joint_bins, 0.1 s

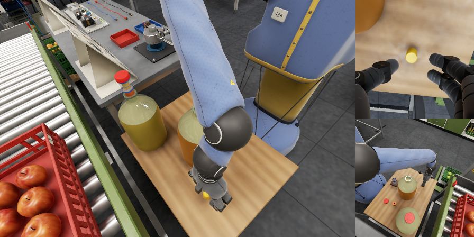R joints 109 -6 -123 79 -59 25 82, 792 215 88, 0 0 -100, -9 100 0, 50, tips 0 -39 177, 15 34 178, -15 34 178. Torso joints 457. Camera 913 325 708, -30 -55 -78, -79 60 -12

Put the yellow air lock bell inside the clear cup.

128 128 128 128 128 128 128 70 128 131 127 128 124 127 128 124 127 128
